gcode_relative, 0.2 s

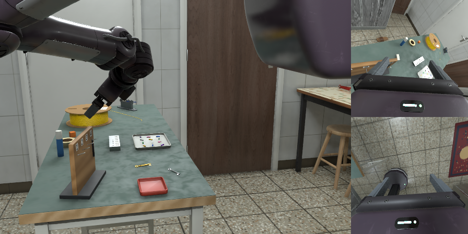R 550 -347 352, 0 0 -100, 0 -100 0, 110. L 585 373 219, 70 46 -55, 71 -50 50, 110. Camera -351 287 397, 96 -12 -24, -12 -99 -1

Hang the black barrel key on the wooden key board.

T2 G91 G1 X-2.5 Y-11.9 Z-6.4 A7.0 B5.2 C0.6 S110.0
